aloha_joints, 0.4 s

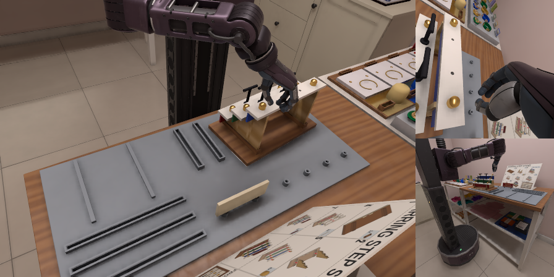R joints 105 56 -96 97 110 -59 -23, 523 -166 1008, 5 -1 -100, 50 87 2, 9, tips 14 33 101, 17 53 104, 3 58 105, -10 58 103, -23 60 92. Torso joints 598. Base. Camera 865 -581 1399, -57 40 -72, 51 86 8
[1.836, 0.974, -1.682, 1.693, 1.920, -1.022, -0.394, 0.11, 0.014, 0.033, 0.101, 0.017, 0.053, 0.104, 0.003, 0.058, 0.105, -0.010, 0.058, 0.103, -0.023, 0.060, 0.092, 0.598, 0.000, 0.000, 0.000]

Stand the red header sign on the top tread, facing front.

[1.839, 0.972, -1.750, 1.532, 1.821, -0.971, -0.236, 0.29, 0.013, 0.021, 0.105, 0.017, 0.057, 0.105, 0.003, 0.058, 0.105, -0.010, 0.058, 0.103, -0.023, 0.059, 0.092, 0.599, 0.000, 0.000, 0.000]
